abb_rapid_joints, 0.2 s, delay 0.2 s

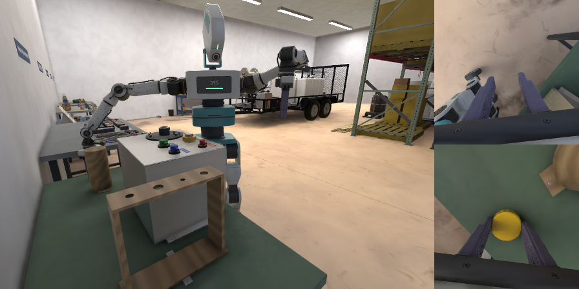R joints 67 86 -137 52 -32 41 -136, 172 -738 19, 1 0 -100, 96 -27 1, 57. L joints 130 50 -122 97 -66 88 -69, 462 290 389, 0 0 -100, 95 -33 0, 47. Torso joints 397. Base. Camera 1362 -122 522, -95 10 -28, 11 99 -2
T_ROB_R: MoveAbsJ [67.0,85.6,-136.7,51.9,-31.6,40.6,-136.2], vmax, fine, tool0;
T_ROB_R: g_MoveTo 57.3;
T_ROB_L: MoveAbsJ [130.1,50.0,-122.0,97.2,-65.6,87.7,-69.4], vmax, fine, tool0;
T_ROB_L: g_MoveTo 46.6;
Set_torso [397.2];
Set_base [0.0,0.0,0.0];

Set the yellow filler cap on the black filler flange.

T_ROB_R: MoveAbsJ [74.0,91.8,-132.8,57.1,-47.2,44.2,-128.5], vmax, fine, tool0;
T_ROB_R: g_MoveTo 47.3;
Set_base [0.1,0.1,0.0];
